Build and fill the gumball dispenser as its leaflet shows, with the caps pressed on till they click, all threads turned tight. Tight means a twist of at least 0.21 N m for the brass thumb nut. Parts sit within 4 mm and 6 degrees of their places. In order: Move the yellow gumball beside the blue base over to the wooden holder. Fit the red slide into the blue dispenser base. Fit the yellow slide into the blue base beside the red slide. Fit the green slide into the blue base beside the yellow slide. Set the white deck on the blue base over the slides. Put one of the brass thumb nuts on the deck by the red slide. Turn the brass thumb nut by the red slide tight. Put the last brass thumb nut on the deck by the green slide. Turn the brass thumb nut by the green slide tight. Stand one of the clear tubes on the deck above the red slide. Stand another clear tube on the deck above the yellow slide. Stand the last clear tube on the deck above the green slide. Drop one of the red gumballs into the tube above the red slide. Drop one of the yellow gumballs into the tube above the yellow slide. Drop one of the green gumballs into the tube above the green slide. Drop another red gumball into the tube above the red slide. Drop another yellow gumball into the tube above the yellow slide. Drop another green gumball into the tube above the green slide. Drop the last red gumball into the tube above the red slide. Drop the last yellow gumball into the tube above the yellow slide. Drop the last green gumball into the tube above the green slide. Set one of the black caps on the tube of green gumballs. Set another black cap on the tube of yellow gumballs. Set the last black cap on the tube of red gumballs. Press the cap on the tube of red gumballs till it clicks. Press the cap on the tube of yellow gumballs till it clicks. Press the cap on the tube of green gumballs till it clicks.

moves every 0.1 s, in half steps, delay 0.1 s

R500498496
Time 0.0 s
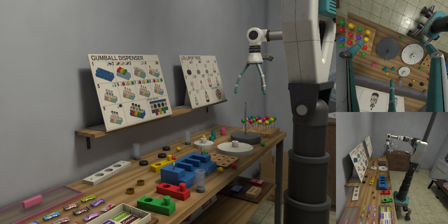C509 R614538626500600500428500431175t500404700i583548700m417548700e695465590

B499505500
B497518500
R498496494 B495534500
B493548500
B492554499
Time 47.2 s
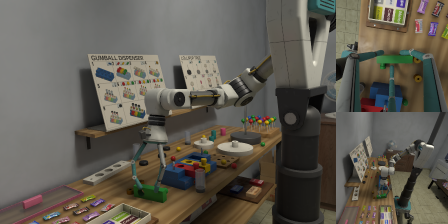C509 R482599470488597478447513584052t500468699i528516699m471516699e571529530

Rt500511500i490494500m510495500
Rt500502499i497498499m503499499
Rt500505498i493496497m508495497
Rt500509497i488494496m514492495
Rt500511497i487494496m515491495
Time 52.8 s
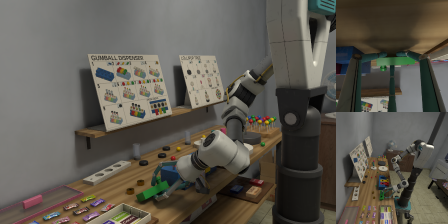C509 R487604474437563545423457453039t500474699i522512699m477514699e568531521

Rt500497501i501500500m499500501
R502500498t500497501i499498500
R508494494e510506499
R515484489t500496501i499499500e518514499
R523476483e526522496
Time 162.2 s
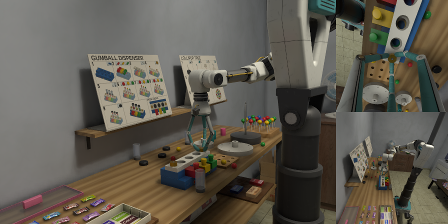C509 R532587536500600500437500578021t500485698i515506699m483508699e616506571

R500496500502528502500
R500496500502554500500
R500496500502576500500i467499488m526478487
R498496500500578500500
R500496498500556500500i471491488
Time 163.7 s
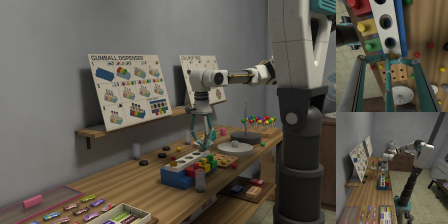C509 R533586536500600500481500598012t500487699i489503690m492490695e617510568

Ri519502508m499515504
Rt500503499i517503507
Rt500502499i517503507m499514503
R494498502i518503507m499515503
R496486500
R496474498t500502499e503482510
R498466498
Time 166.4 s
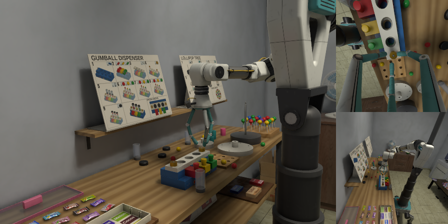C509 R533580536500600500480500598036t500476700i521512700m479512700e617507570

R494488468
R488488439500498500500t500495500i504503500m496503500
R482494405t500493500i506504500m494504500
R479500377500496500500
R476504361
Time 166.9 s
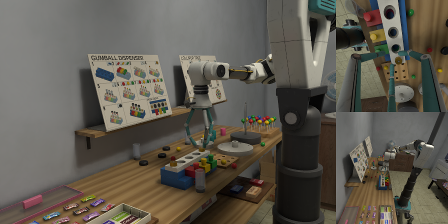C509 R531579525500600500480500598047t500470700i526515700m475515700e613509568

R475504355502496500500e415540453
R475506355
R475506357500496500500
R476506361
R481512383500496500500
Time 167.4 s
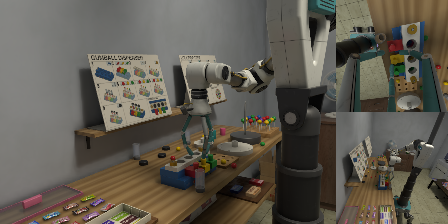C509 R526580496500600501477499597050t500469700i527516700m473516700e595518557

R487522415
R493526452
R497520478
hold
hold
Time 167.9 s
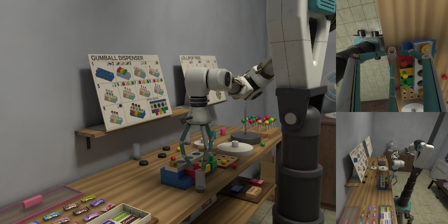C509 R524585482500600501476499597050t500469700i527516700m473516700e586524547

hold
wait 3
R500512498
R500526498498502500500e508502502
R500536498
R500536498t500504500i497498500m503498500
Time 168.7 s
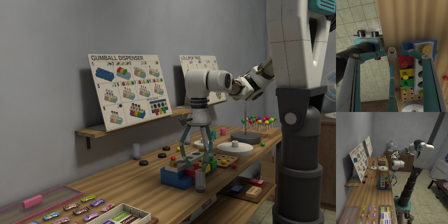C509 R524586482500600500476500597050t500469700i527516700m473516700e586525547

R500526498500500500500t500509500i492495500m508495500
R500516498t500513500i489494500m511494500
R500506498t500502499i498499499m502499499
Rt500506498i493496498m507496498
Rt500510497i488493496m512493496
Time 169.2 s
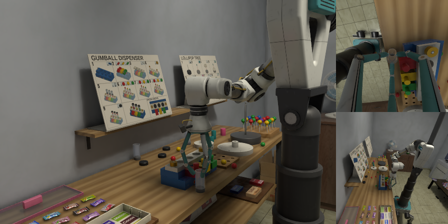C509 R524592482500600500476500597032t500478700i520512700m481512700e588526547

Rt500512497i486491496m514491496
hold
Ri487492496
hold
Rm513493496
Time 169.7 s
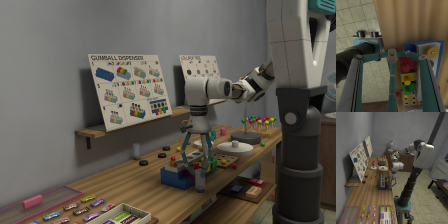C509 R524592482500600500476500597029t500480699i519511699m482511699e588526547

hold
hold
R500478496
R500458494502500502500
R493432488504500506500
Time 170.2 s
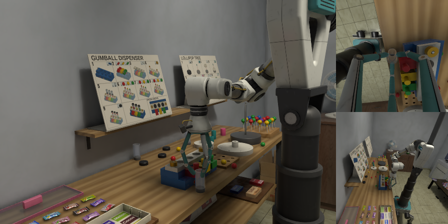C509 R524591482500600500476500597029t500480699i519511699m482511699e588526547

R487418487509500510500e464472506
R474406502513500513500e451438525
R464406526513500515500e456424539
R458424561511500513500e483428547
R459448585509500510500e513446549
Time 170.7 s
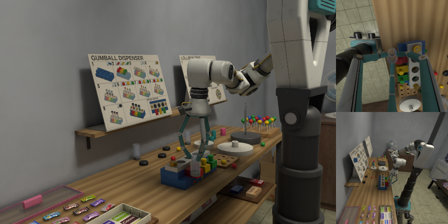C509 R520575483492600505477493597029t500480699i519511699m482511699e580518550

R462468598506500508500e531458548
R466482594504500506500e535464544
R474502570
R485518543502500502500
R493520518
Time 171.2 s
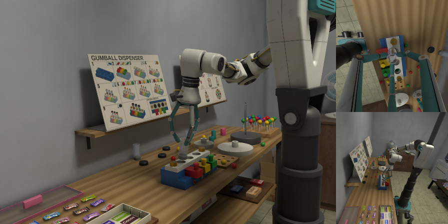C509 R511568502487599509477488597029t500480699i519511699m482511699e585509559

R498514502
R498504498
hold
hold
hold
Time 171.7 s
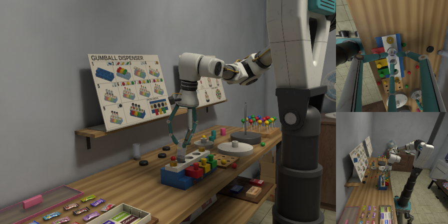C509 R510571504487599510477487597029t500480699i519511699m482511699e585509559

hold
R500504496500500502500
R502510496
R504512496502500502500
R504510496
R504506496500500500500
R502504496496500496500
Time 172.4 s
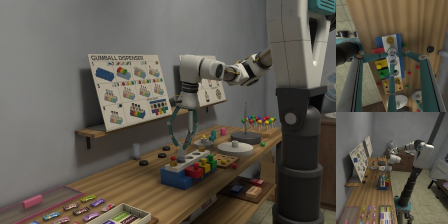C509 R511573504486598511477486596029t500480699i519511699m482511699e586510559

R494504502491500489500
R485506509485500481500
R481508513485500479500
R483508511485500481500
R490504507
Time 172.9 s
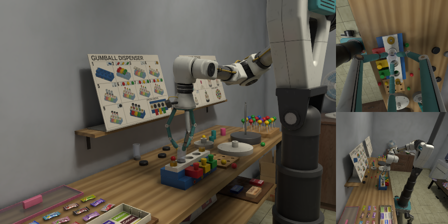C509 R510575505494600504477495597029t500480699i519511699m482511699e585510559

R496502502
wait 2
Rt500507498i490494497m510494497
Rt500502499i497498499m503498499
Rt500499500i501500500m499500500
Rt500499500i501501500m499501500
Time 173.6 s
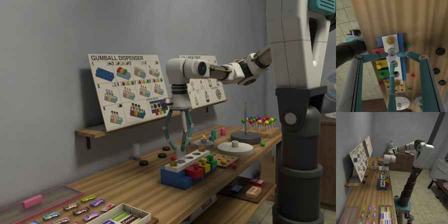C509 R509576505499600500476500597030t500479699i519511699m482511699e584509558

Rt500498500i501501500m498501500
Rt500498500i502501500m498501500
Rt500494500i505503500m495503500
Rt500494500i505503500m495503500
Rt500495500i504502500m496502500
Rm498501500
R500496498m499500500
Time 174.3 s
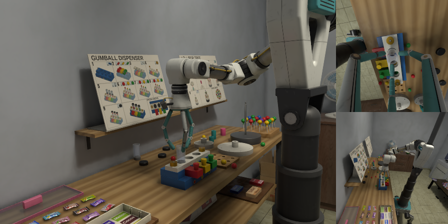C509 R509576505499600500476500597046t500470699i526515699m475515699e584509558

R502478500
R505458510502496502500t500496500i503502500m497502500
R518456539506488504500m496502500
R537470574510478507500e563464550
R550486603513470511500e596462560
R557494619515466513500i501500500
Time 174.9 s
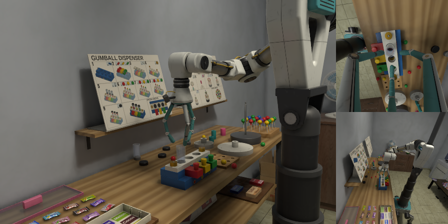C509 R511570511497600503471497596054t500467699i529517699m471517699e587506562

R558496625515466513500
R552496629515466513500
R544494632515466511500
R538494634515468511500e618458529
R530492634515468511500e607456522
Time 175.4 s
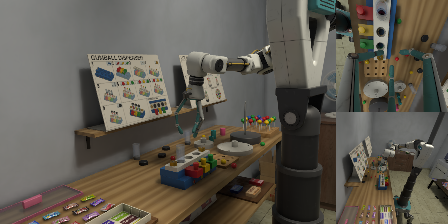C509 R521569539486598510450484585055t500466699i529517699m471517699e612498574

R524490637515470511500e601458516
R518488637515470511500e593462510
R516488639513472511500e584466505
R516492639513472513500e576468501
R518496639513472513500
